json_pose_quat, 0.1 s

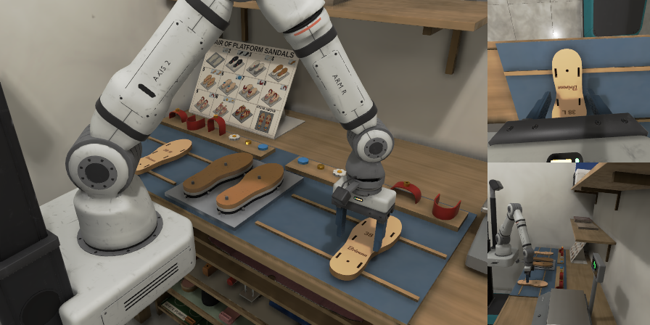R 370 -366 824, 0 0 -100, -1 100 0, 69. Base. Camera -320 -633 1390, 68 56 -48, 62 -78 -3
{"arm": {"position": [0.370, -0.366, 0.824], "rotation": [0.002, -0.005, 1.000, -0.001], "gripper": 0.069}, "base": [0.000, 0.000, 0.000]}

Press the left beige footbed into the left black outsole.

{"arm": {"position": [0.370, -0.366, 0.811]}}
